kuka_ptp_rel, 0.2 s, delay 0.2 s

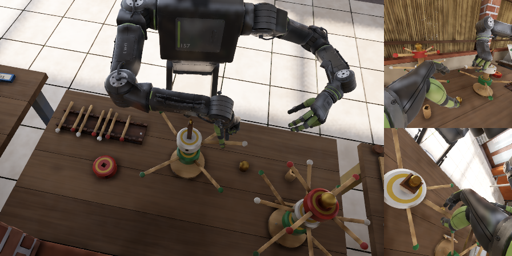R joints 86 4 -82 82 102 -85 -95, 418 98 225, 38 16 -91, -91 23 -34, 28, tips 15 25 124, 24 68 126, 6 68 125, -10 41 65, -22 39 59. L joints -37 54 46 116 124 -59 -18, 341 336 261, 12 -73 -67, -90 21 -39, 83, tips 15 3 125, 24 -94 126, 6 -96 125, -9 -40 66, -22 -39 60. Torso joints 427. Base. Camera 893 -44 1073, -52 3 -85, -2 100 5

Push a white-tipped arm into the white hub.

R: PTP_REL {A1 1.16, A2 2.91, A3 1.24, A4 6.03, A5 1.54, A6 -0.51, A7 6.22}
R: GRIP(16.8)
R: SET_thumb({thumb_x -0.1, thumb_y 3.3, thumb_z 0.0})
R: SET_index({index_x 0.0, index_y -3.2, index_z 0.0})
R: SET_middle({middle_x 0.0, middle_y -2.7, middle_z 0.0})
L: PTP_REL {A1 5.37, A2 4.89, A3 -10.67, A4 -0.44, A5 -0.59, A6 8.81, A7 1.01}
L: GRIP(47.6)
L: SET_thumb({thumb_x 0.0, thumb_y -9.0, thumb_z -0.2})
L: SET_index({index_x 0.0, index_y 7.3, index_z -0.2})
L: SET_middle({middle_x 0.0, middle_y 7.3, middle_z 0.0})
